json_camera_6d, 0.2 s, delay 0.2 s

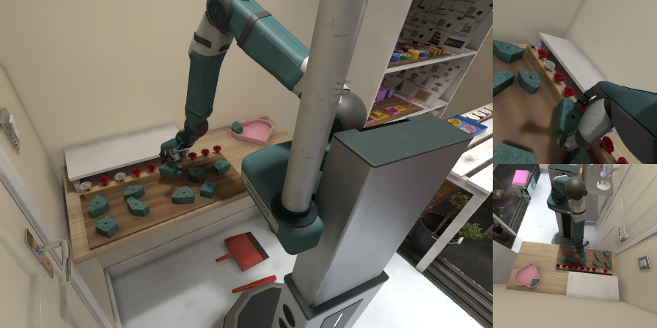R -279 9 998, -11 82 56, -80 -41 44, 42, tips 15 7 124, 15 86 125, 6 44 71. Base. Camera 734, 6 -79 -61
{"arm": {"position": [-0.279, 0.009, 0.998], "rotation": [-0.594, 0.400, -0.698, -0.798, -0.407, 0.445], "gripper": 0.042, "thumb": [0.015, 0.007, 0.124], "index": [0.015, 0.086, 0.125], "middle": [0.006, 0.044, 0.071]}, "base": [0.000, 0.000, 0.000]}

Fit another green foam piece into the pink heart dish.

{"arm": {"position": [-0.231, -0.059, 1.038], "rotation": [-0.713, 0.330, -0.619, -0.692, -0.478, 0.542], "gripper": 0.027, "thumb": [0.015, 0.009, 0.124], "index": [0.015, 0.083, 0.125], "middle": [0.006, 0.044, 0.070]}, "base": [0.000, 0.000, 0.000]}
